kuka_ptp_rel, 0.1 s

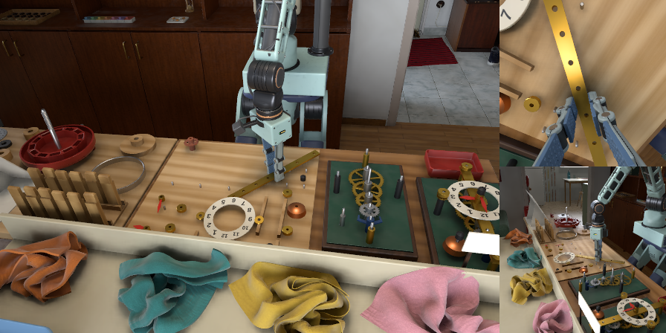R joints -23 33 -20 118 24 36 30, 440 55 34, -5 4 -100, -71 -71 0, 21. Torso joints 312. Base. Camera 1243 196 681, -77 -20 -61, -21 98 -6

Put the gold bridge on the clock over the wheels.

GRIP(11.5)
